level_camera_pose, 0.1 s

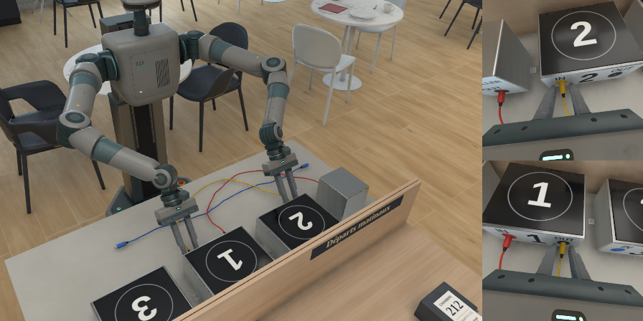R -127 1078 891, 33 82 -47, -82 0 -57, 31. L 221 1077 1142, 33 82 -47, -81 0 -58, 34. Base. Camera 1128, 2 62 79, 100 -3 0
R468769473533582453418500443031 L555769536533582453419500442034 B500500500

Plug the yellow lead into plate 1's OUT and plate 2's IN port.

R468769473533582453418500443055 L555769536533582453419500442056
